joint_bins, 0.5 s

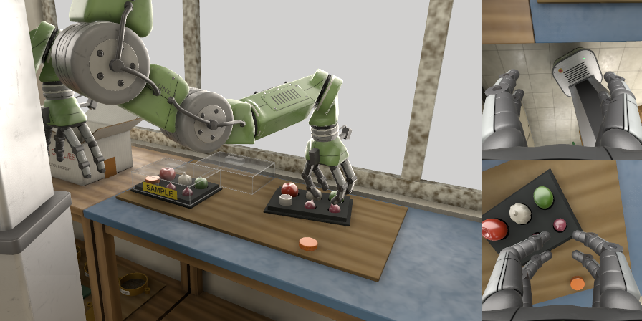R joints 49 -22 67 55 33 -103 117, 374 -537 84, 16 -18 -97, -70 -71 2, 34, tips 18 -25 146, 18 25 146, -18 25 146, -18 -25 146. L joints -31 -55 82 84 127 141 -143, 314 47 159, 1 -5 -100, -50 -86 3, 126, tips 18 74 147, 18 -74 147, -18 -74 147, -18 74 147. Torso joints 716. Base. Camera -479 -357 455, 94 4 -33, 4 -100 2

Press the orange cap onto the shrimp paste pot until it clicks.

153 75 155 148 152 81 103 73 128 128 128 128 128 128 128 128 128 128 128 128 128 128 128 128 128 128 128 255 128 128 128 128 128 128 128 128 128 128 128 128 128 128 128 128
